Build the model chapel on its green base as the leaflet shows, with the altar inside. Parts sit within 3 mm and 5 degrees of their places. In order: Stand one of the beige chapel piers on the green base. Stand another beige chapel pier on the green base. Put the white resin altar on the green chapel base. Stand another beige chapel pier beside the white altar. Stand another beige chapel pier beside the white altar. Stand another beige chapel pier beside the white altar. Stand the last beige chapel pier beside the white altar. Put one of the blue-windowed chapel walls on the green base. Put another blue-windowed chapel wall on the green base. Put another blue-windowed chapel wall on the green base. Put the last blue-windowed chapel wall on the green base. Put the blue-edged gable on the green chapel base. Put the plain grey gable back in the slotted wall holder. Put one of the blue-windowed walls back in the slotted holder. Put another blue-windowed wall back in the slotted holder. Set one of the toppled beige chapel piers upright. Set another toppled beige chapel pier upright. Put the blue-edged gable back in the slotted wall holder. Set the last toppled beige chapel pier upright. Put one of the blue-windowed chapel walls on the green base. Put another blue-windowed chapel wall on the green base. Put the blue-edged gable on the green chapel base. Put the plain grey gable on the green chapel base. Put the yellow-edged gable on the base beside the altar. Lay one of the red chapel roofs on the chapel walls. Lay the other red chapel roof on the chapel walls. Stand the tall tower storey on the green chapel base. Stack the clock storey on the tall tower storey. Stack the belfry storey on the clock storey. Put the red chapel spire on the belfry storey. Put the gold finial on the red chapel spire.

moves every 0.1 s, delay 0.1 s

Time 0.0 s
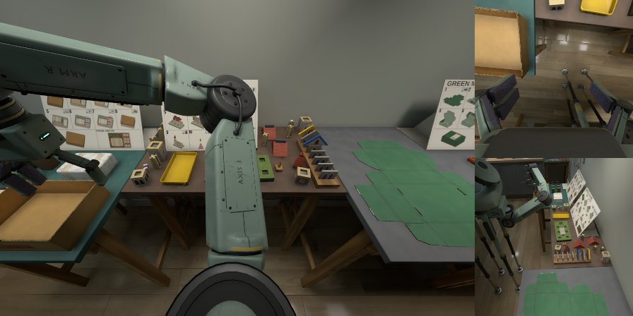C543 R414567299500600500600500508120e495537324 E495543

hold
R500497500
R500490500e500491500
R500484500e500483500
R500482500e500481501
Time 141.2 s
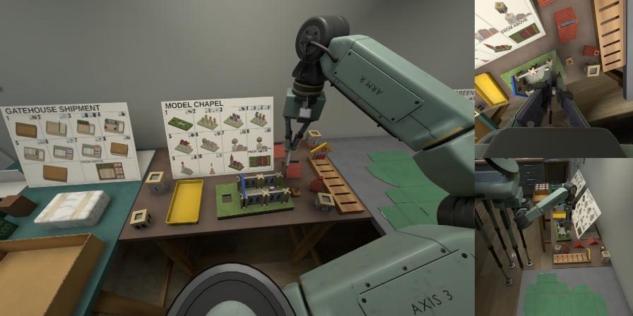C543 R539572339501600500597499475006e579544266 E495543

R471503485499481501500
R472505485499481500500e500503505
R476506487500483500500e498496500
R482507490500487501500e498494496
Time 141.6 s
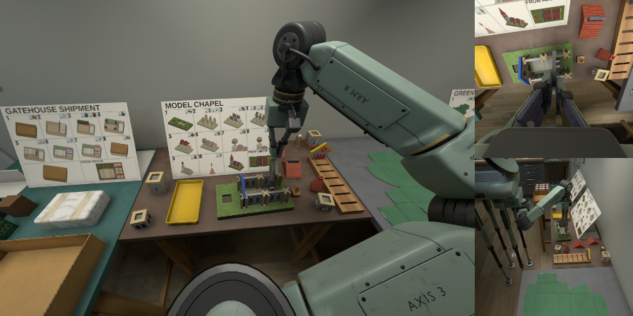C543 R527573333501600500600499502006e579547268 E495543

R488508494500491501500e499495496
R493510497e500499498
R496510498
R498508498500500500500
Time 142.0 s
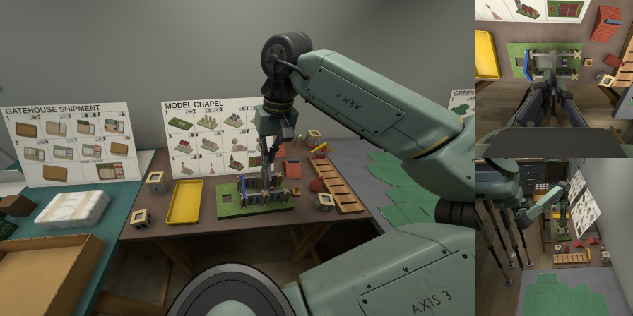C543 R522577331500600500599500513006e579545266 E495543

R499506499
R500504500
R500503501
hold
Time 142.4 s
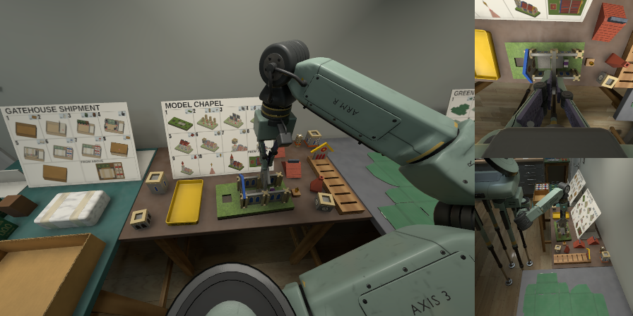C543 R522579330500600500599500513006e579546266 E495543

R500501500
hold
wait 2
R500497499499500500500
R501495499
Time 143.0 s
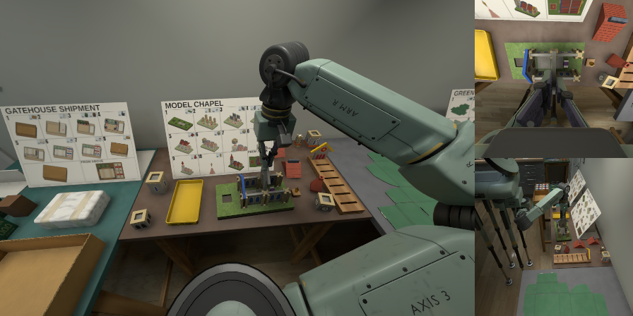C543 R522580330500600500599500513006e580546266 E495543

R501495499499499500500
R500496499
R500497499499500500500
R500497499
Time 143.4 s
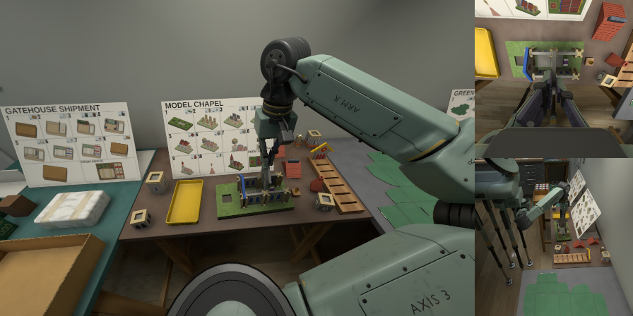C543 R522578330500600499599500514006e579546267 E495543

hold
hold
R501499500
hold
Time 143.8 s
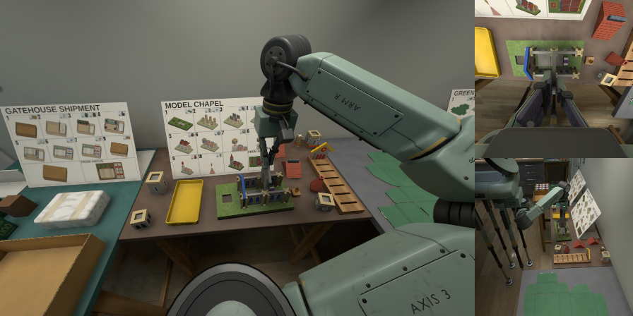C543 R522577330500600498599500513006e579545267 E495543

hold
hold
R500502500
R500504500499500501500
R500505500
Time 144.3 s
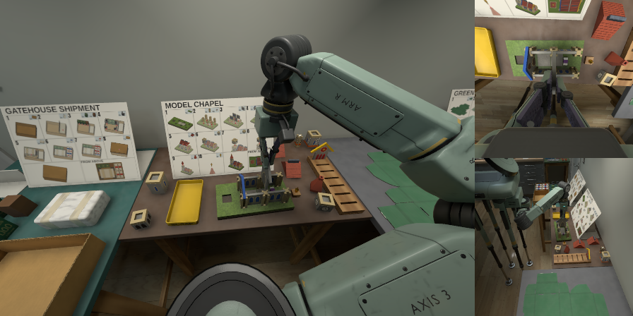C543 R522578330500600498599501513006e579545267 E495543

R500505500
R500505500
R500506500
R500511500
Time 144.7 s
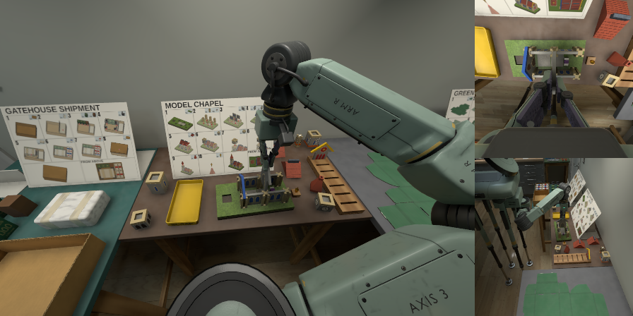C543 R522580330499600498599501513006e580547267 E495543

R499517500
R500525499e504509497
R500531498
R501532498
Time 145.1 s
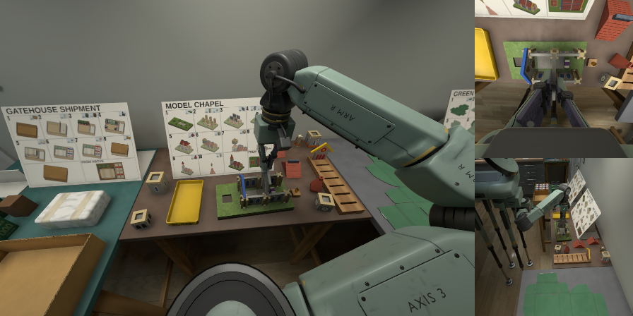C543 R522584330499600498599501513006e580548267 E495543

R500526498
R500514499
R500509499
R500509501
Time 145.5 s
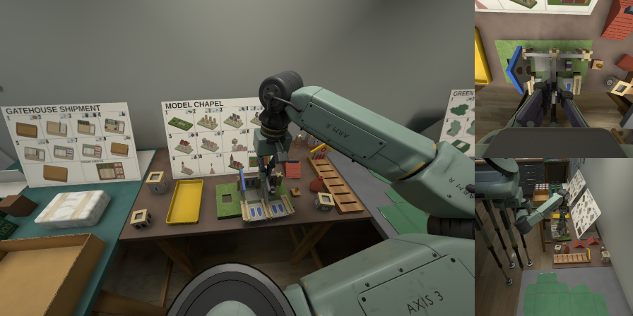C543 R522592330499600499599501513006e582553266 E495543

hold
hold
hold
R500502500
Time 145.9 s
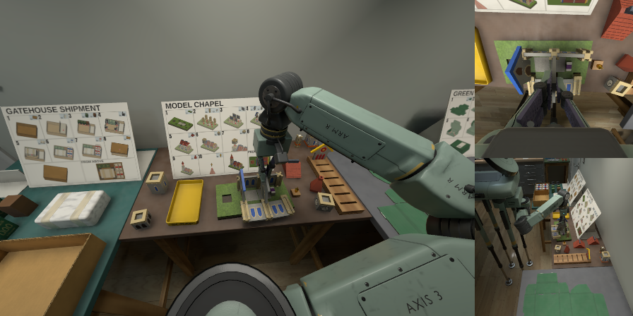C543 R522592330499600499599501513006e582553266 E495543

R500497500
R500490501
R500484500
R500482500
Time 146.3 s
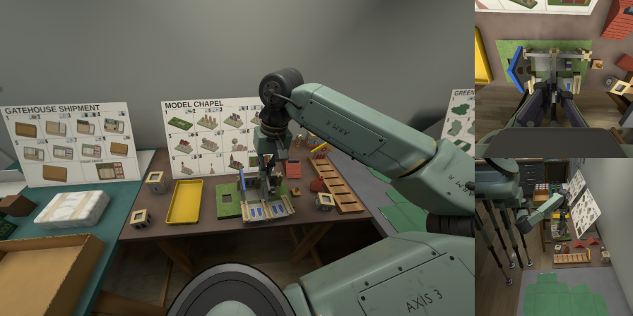C543 R522590330499600498599501513006e582552266 E495543

R500483500
R500483500
R500484500e497490498
R500487501502500500500
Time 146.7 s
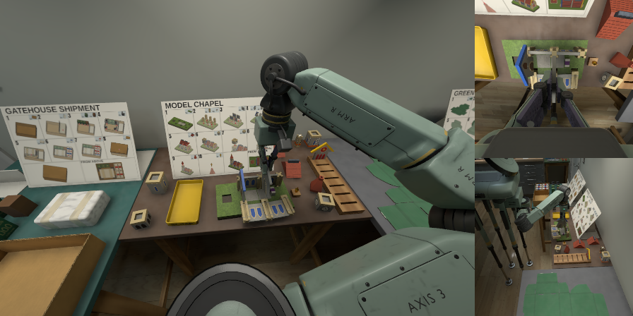C543 R522583330499600498599502513006e581549267 E495543

R500492501504500500500
R500495501505500500500
R500498501504501501500
R501500501503501501500
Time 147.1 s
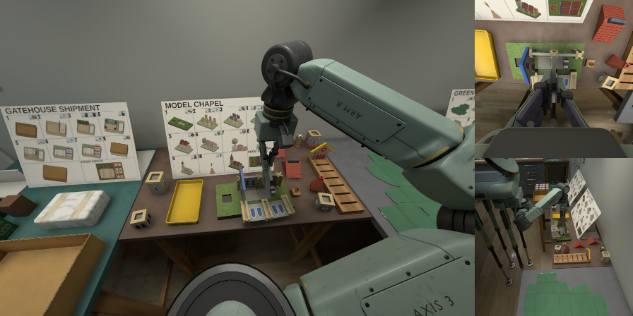C543 R522579330499600503599501513006e580547265 E495543

R501500501502500501500
R500500500502500500500
hold
R500500500501500500500
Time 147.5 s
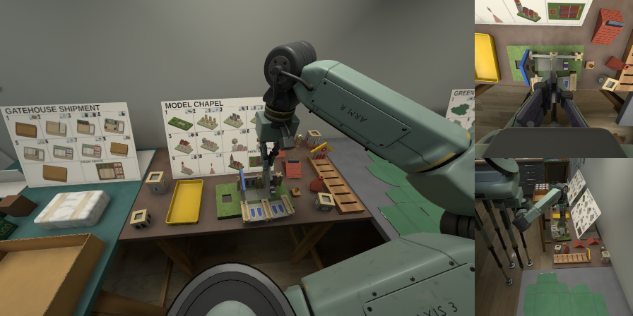C543 R522579330498600506599501513006e581548263 E495543

hold
hold
hold
R501495501
R504491502500502500500
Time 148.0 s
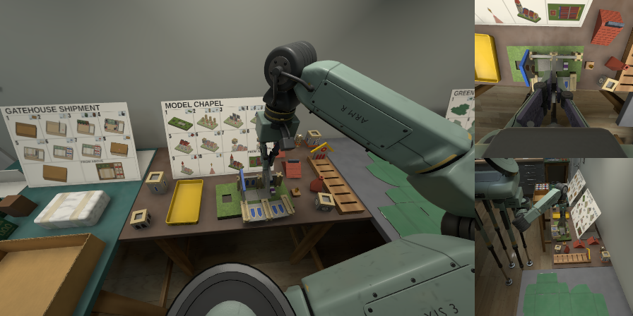C543 R522579330498600507599501513006e581548263 E495543

R511491504501507499500
R518494506501512498500
R525496509502516497500
R529498511502518496500
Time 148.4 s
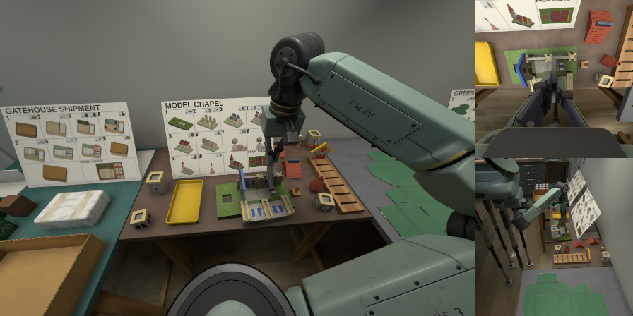C543 R527576332500600508600500504006e581546262 E495543

R532498512503520497500e498490487
R532498511503520497500
R531497511504519497500e500497493
R530498511504519497500e501502498
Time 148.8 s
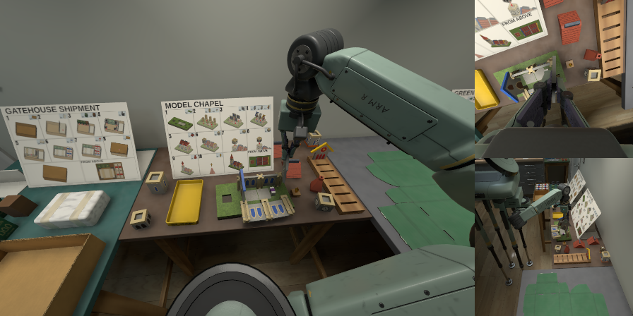C543 R539575337506599510597496476006e580543257 E495543

R531499512504519497500
R531500512504519497500
R530500512504519497500e500500500
R529501512504519497500e501503503
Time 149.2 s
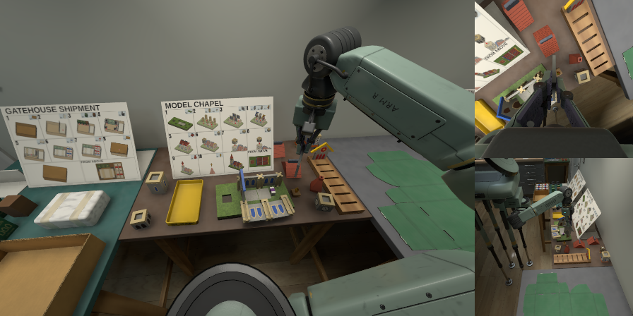C543 R552575341513598512587495451006e580543256 E495543

R528502512503519497500
R528502512503520497500
R527502511503519497500e499502508
R528504511503520496500e500503509
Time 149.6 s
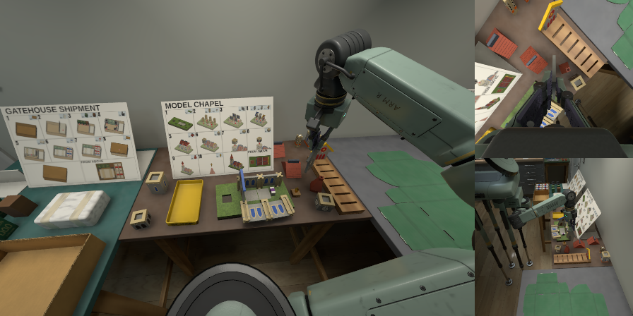C543 R564576346520597512569494428006e580543257 E495543

R527505512503519497500
R526505512503519497500
R526506512503519497500
R527506512504519497500
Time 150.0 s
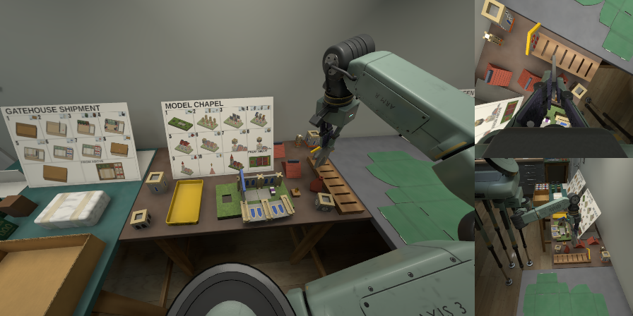C543 R576578351527596509546495412006e580544261 E495543

R525506511504519497500
R524507510504519497500
R521511509503516498500
R516515507503512498500
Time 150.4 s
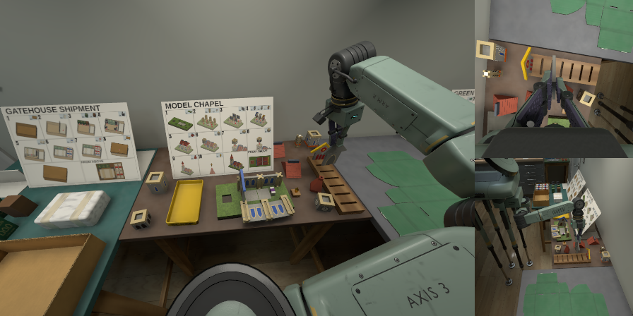C543 R586581356533594505520498402006e579544265 E495543

R510521505502507499500
R504525503
R501521501
R501516500
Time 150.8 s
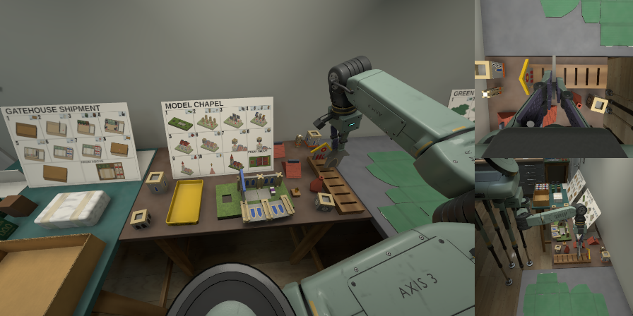C543 R591589358534594504508501400006e580547267 E495543

R500509499
R500507499
R500504500
R500503500
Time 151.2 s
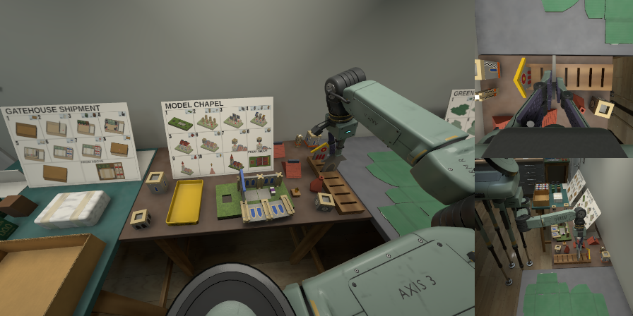C543 R591594358534594504509501400006e581550266 E495543

hold
hold
R501503500
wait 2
R501500500
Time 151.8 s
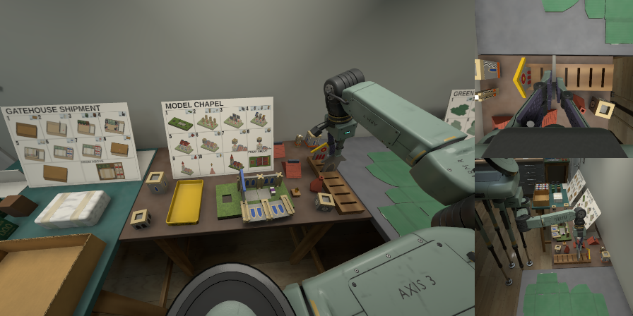C543 R591594358535594504509501400006e581550267 E495543

R501497500
R500495500500500501500
R499495501500500501500
R498497501500500502500
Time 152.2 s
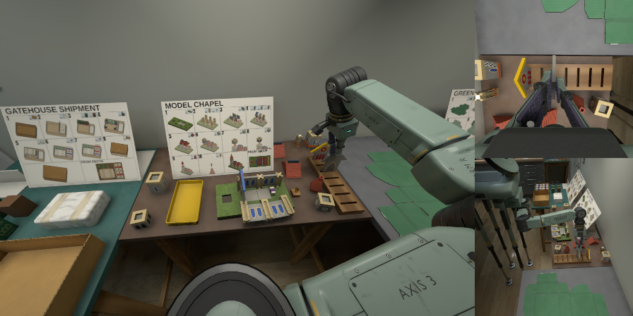C543 R591593358534594504509501400006e581549267 E495543

hold
R500499500
hold
R500499500
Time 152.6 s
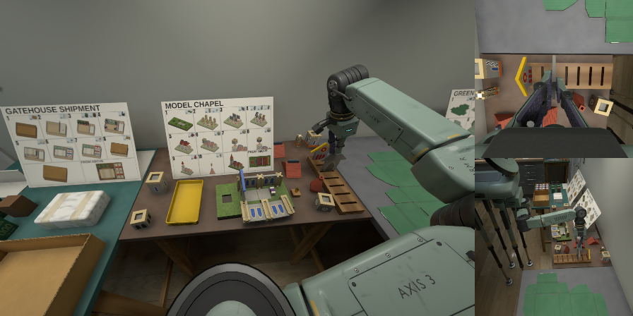C543 R591592358532595504509501400006e581549267 E495543

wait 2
R500502499500501501500
R500503499
R500504499
R500504500
